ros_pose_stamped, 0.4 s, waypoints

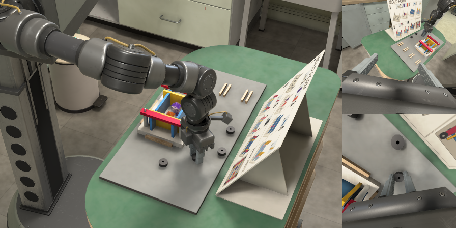R 572 -219 27, 0 0 -100, 69 -72 0, 25. L 510 370 295, 43 -68 -59, -85 -53 0, 110. Base. Camera 821 -1314 1246, -21 70 -68, 96 28 -1
right_pose: {position: {x: 0.5716, y: -0.2192, z: 0.0266}, orientation: {x: -0.928, y: -0.372, z: 0.002, w: 0.001}}
right_gripper: {position: 0.0247}
left_pose: {position: {x: 0.5103, y: 0.3703, z: 0.2947}, orientation: {x: 0.780, y: -0.431, z: 0.397, w: 0.219}}
left_gripper: {position: 0.1100}
base: {forward: 0.0000, left: 0.0000, turn_left: 0.000}

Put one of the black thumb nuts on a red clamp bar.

right_pose: {position: {x: 0.5703, y: -0.2184, z: 0.0471}, orientation: {x: -0.925, y: -0.380, z: 0.001, w: 0.001}}
right_gripper: {position: 0.0000}
left_pose: {position: {x: 0.5104, y: 0.3703, z: 0.2946}, orientation: {x: 0.780, y: -0.431, z: 0.397, w: 0.218}}
base: {forward: 0.0001, left: 0.0000, turn_left: 0.000}
